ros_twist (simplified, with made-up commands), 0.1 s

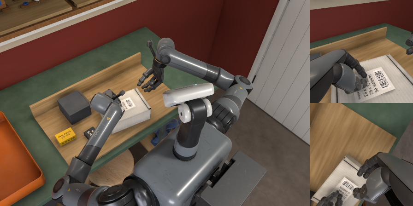R 490 -290 173, 24 78 -58, -18 -55 -82, 33, tips 17 23 123, 26 70 125, 6 76 124, -13 40 66. L 531 -173 105, -21 -48 -85, -95 30 6, 0, tips 15 -38 123, 24 -56 124, 6 -44 75, -13 -40 67. Base. Camera -158 414 1167, 41 -51 -76, -73 -68 6

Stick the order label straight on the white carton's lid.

right_twist: {linear: {x: 0.000, y: 0.000, z: 0.000}, angular: {x: 0.00, y: 0.00, z: 0.00}}
right_gripper: {position: 0.033}
right_thumb: {thumb_x: 0.000, thumb_y: 0.000, thumb_z: 0.000}
right_index: {index_x: 0.000, index_y: 0.000, index_z: 0.000}
right_middle: {middle_x: 0.000, middle_y: 0.000, middle_z: 0.000}
right_ring: {ring_x: 0.000, ring_y: 0.000, ring_z: 0.000}
left_twist: {linear: {x: 0.041, y: -0.068, z: 0.004}, angular: {x: 0.00, y: 0.00, z: 0.00}}
left_gripper: {position: 0.000}
left_thumb: {thumb_x: 0.000, thumb_y: 0.000, thumb_z: 0.000}
left_index: {index_x: 0.000, index_y: 0.000, index_z: 0.000}
left_middle: {middle_x: 0.000, middle_y: 0.000, middle_z: 0.000}
left_ring: {ring_x: 0.000, ring_y: 0.000, ring_z: 0.000}
cmd_vel: {linear: {x: 0.000, y: 0.000}, angular: {z: 0.00}}
